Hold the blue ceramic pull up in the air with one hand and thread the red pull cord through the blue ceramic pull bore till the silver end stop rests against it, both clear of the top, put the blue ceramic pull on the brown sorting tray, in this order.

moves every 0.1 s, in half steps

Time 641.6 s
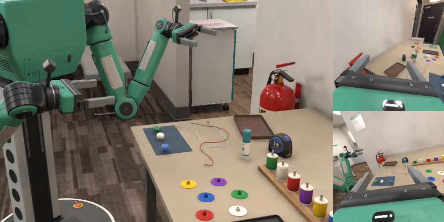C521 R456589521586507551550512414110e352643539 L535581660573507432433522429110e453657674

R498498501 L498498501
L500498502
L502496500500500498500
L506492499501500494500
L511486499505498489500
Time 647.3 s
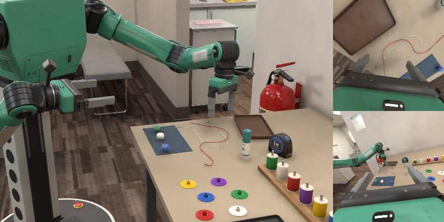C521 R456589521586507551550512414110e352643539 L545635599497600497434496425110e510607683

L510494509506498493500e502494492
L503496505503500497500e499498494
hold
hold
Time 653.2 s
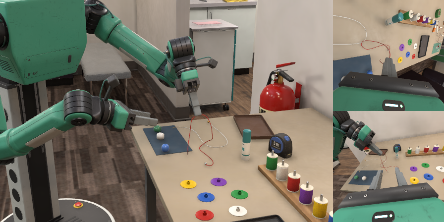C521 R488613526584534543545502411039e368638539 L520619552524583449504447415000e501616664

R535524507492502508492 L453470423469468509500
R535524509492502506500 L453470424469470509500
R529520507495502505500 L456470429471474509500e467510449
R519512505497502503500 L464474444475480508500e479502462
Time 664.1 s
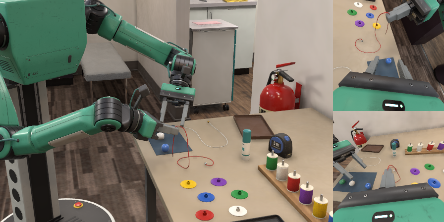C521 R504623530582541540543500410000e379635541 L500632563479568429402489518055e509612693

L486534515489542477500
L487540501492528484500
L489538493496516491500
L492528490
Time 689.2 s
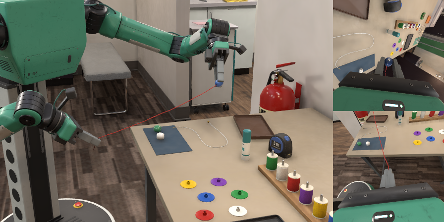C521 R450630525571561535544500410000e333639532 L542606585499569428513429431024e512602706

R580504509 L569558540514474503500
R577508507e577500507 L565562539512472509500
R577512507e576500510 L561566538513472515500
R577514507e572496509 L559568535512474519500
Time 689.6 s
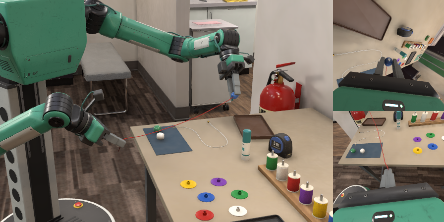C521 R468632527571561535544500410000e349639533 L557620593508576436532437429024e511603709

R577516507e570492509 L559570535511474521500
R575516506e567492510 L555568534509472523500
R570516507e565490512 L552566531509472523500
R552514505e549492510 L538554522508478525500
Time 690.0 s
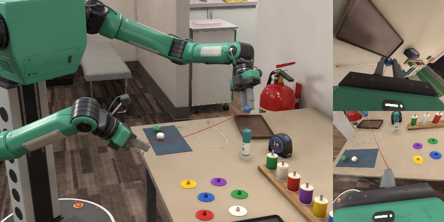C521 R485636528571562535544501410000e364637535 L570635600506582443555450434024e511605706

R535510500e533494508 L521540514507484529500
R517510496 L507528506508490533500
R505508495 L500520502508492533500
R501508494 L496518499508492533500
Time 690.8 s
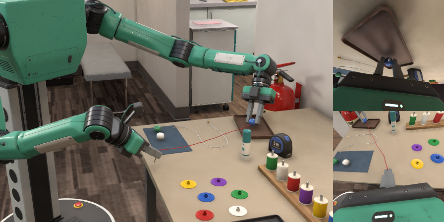C521 R491641527571561534544500410000e369636537 L573647602473583452580492440024e513601685

R500502498 L496508499508496516500
R498500500
hold
hold
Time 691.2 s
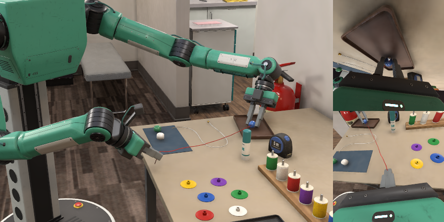C521 R492642526571561534544500410000e369636537 L573649602468583455581500442024e513599679

hold
R498498500
L496498501
hold
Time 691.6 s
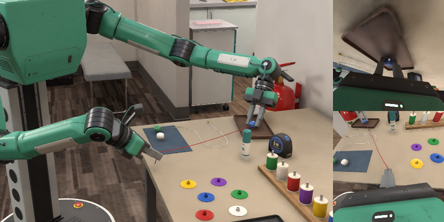C521 R492642526571561534543500410000e369636537 L573649602468583455581500442024e513599680

R496498499
hold
hold
hold
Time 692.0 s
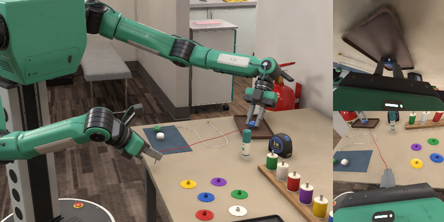C521 R492642526571561534543500410000e369636537 L573649602468583455581500442024e513599680

hold
L496498501
L496502501
L498506501
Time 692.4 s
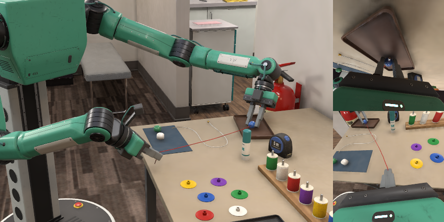C521 R492642526571561534543500410000e369636537 L573649602468583455581500442024e513600680

L498508501
L496496501
hold
hold
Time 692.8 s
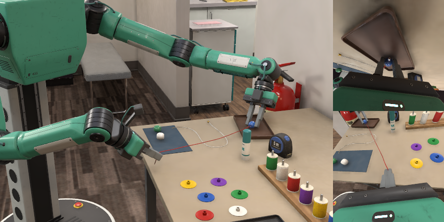C521 R492642526571561534543500410000e369636537 L573649602468583455581500442024e513600680

hold
hold
hold
R494510499 L498498500
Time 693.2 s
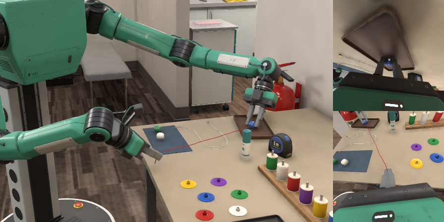C521 R492642526571561534543500410000e369636537 L573649602468583455581500442024e513600680

R490522500500500500510
R488534499500500500508
R488534497500500500519 L496496501500500500513
R490524498 L496494501
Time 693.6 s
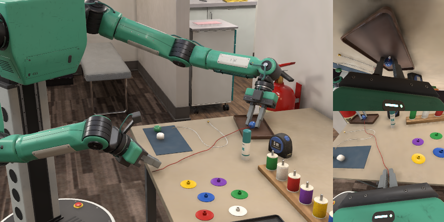C521 R490648526571562535544500410015e366638538 L573649602468583455581500442036e513599679

R494508499500500500511 L496494501500500500507
R494498499 L498494501
R492490498500500498510 L499490504500500500504
R485472494 L501480511
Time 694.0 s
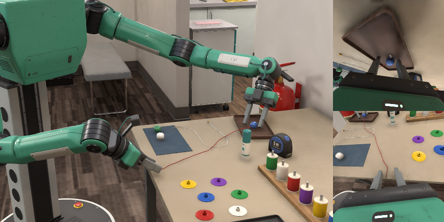C521 R489649525571561535544500410036e365639538 L573648602467583455581500442047e513599680

R476454490500500500511 L502468519500500500504
R463438485 L488452530
R455430481500500500510e483486477 L472440540500500500504
R448424477e480484474 L455434551
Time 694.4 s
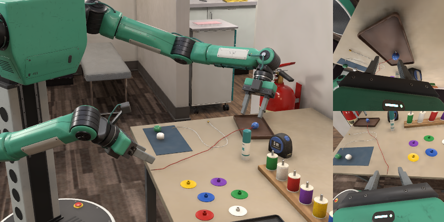C521 R482637522571561534543500410057e361636533 L572640608468583455581500442055e514599689

R446426476500500500504e480480472 L444432552498500500503
R459444482 L440432551
R474466487 L442434550
R487484495 L453448540
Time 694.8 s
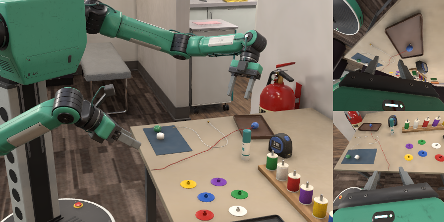C521 R474625518571561534543500410061e357633529 L560626619469583454581499442058e513599710

L467464527
L481480512
L493490504500502502503
R498498500
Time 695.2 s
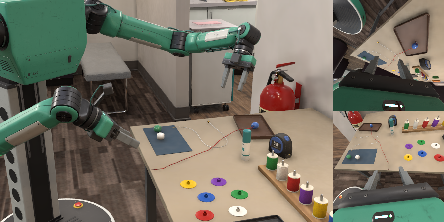C521 R473625518571561534543500410061e357633528 L556621623468583454581500442061e512598715

hold
hold
hold
hold
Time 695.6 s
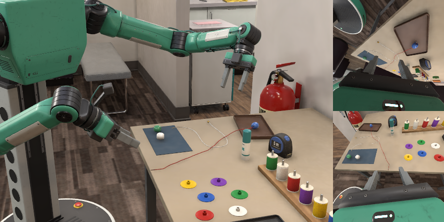C521 R473624518571561534543500410061e357633528 L556621623467583454581500441061e512598715

L496498499
hold
hold
hold
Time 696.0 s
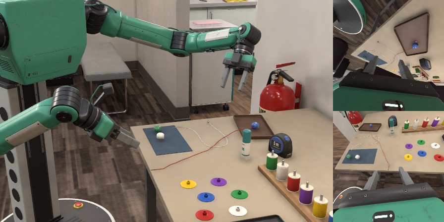C521 R473624518571561534543500410061e357633528 L556621623467583454581500441061e512598715

done
